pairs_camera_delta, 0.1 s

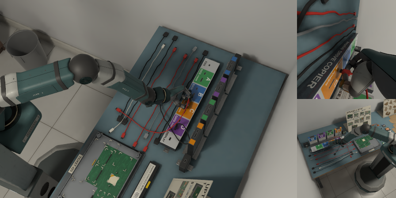R 190 21 1521, 73 60 33, 48 -79 38, 3, tips 17 35 106, 18 59 108, 7 45 62. Base. Camera 1431, -7 -44 -89

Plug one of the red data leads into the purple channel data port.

position x=+0 y=-1 z=+0 rotation rx=+0.3 ry=-0.4 rz=+0.2 grip=-3 thumb thumb_x=+1 thumb_y=+5 thumb_z=-2 index index_x=+1 index_y=-5 index_z=-3 middle middle_x=+0 middle_y=+0 middle_z=+0 | base forward=+0 left=+0 turn_left=+0.0
